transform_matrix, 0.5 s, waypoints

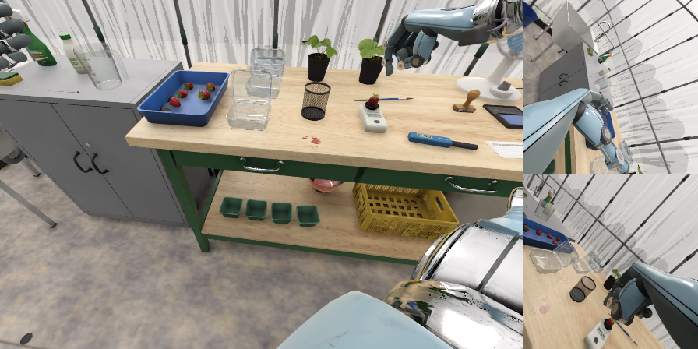R 349 -575 378, 17 -10 -98, 93 -32 19, 0, tips 24 81 83, 19 90 128, 7 68 82, -9 63 72, -22 61 63. L 572 6 514, 14 -98 13, -93 -8 35, 108, tips 16 -23 126, 25 -155 127, 7 -155 127, -11 -156 122, -28 -156 103. Camera 124 -49 559, 56 -42 -71, -60 -80 0
right matrix: 0.330 0.929 0.166 0.349 0.943 -0.317 -0.101 -0.575 -0.041 0.190 -0.981 0.378; gripper: 0.000; thumb: 0.024 0.081 0.083; index: 0.019 0.090 0.128; middle: 0.007 0.068 0.082; ring: -0.009 0.063 0.072; little: -0.022 0.061 0.063
left matrix: 0.332 -0.933 0.137 0.572 0.170 -0.083 -0.982 0.006 0.928 0.349 0.131 0.514; gripper: 0.108; thumb: 0.016 -0.023 0.126; index: 0.025 -0.155 0.127; middle: 0.007 -0.155 0.127; ring: -0.011 -0.156 0.122; little: -0.028 -0.156 0.103

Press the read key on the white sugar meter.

right matrix: 0.709 0.636 0.306 0.370 0.705 -0.638 -0.310 -0.708 -0.002 0.435 -0.900 0.256; thumb: 0.023 0.081 0.083; middle: 0.007 0.069 0.082; little: -0.021 0.061 0.063
left matrix: 0.332 -0.934 0.136 0.572 0.170 -0.083 -0.982 0.006 0.928 0.349 0.132 0.514
